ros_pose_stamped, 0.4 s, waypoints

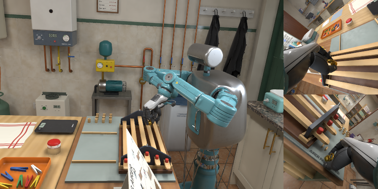R 394 -56 887, 1 0 -100, 100 -9 1, 18, tips 15 24 125, 15 70 126, 6 43 74. L 499 303 1050, 0 0 -100, -87 -49 0, 6, tips 15 -33 124, 16 -63 125, 7 -45 63. Base. Camera 739 1298 1516, -18 -93 -31, -98 17 6
right_pose: {position: {x: 0.3935, y: -0.0559, z: 0.8872}, orientation: {x: 0.737, y: 0.675, z: 0.002, w: 0.002}}
right_gripper: {position: 0.0175}
right_thumb: {thumb_x: 0.0149, thumb_y: 0.0239, thumb_z: 0.1247}
right_index: {index_x: 0.0148, index_y: 0.0696, index_z: 0.1259}
right_middle: {middle_x: 0.0065, middle_y: 0.0432, middle_z: 0.0741}
left_pose: {position: {x: 0.4992, y: 0.3029, z: 1.0504}, orientation: {x: -0.862, y: 0.506, z: -0.001, w: 0.001}}
left_gripper: {position: 0.0065}
left_thumb: {thumb_x: 0.0153, thumb_y: -0.0326, thumb_z: 0.1237}
left_index: {index_x: 0.0158, index_y: -0.0632, index_z: 0.1251}
left_middle: {middle_x: 0.0069, middle_y: -0.0449, middle_z: 0.0627}
base: {forward: 0.0000, left: 0.0000, turn_left: 0.000}

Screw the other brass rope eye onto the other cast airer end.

right_pose: {position: {x: 0.3934, y: -0.0559, z: 0.8869}, orientation: {x: 0.737, y: 0.675, z: 0.002, w: 0.001}}
right_gripper: {position: 0.0000}
right_thumb: {thumb_x: 0.0169, thumb_y: 0.0426, thumb_z: 0.1197}
right_index: {index_x: 0.0178, index_y: 0.0514, index_z: 0.1210}
right_middle: {middle_x: 0.0065, middle_y: 0.0432, middle_z: 0.0721}
left_pose: {position: {x: 0.4993, y: 0.3029, z: 1.0504}, orientation: {x: -0.862, y: 0.506, z: -0.001, w: 0.001}}
left_gripper: {position: 0.0000}
left_thumb: {thumb_x: 0.0162, thumb_y: -0.0455, thumb_z: 0.1207}
left_index: {index_x: 0.0178, index_y: -0.0501, index_z: 0.1211}
left_middle: {middle_x: 0.0069, middle_y: -0.0445, middle_z: 0.0631}
base: {forward: 0.0001, left: 0.0000, turn_left: 0.000}
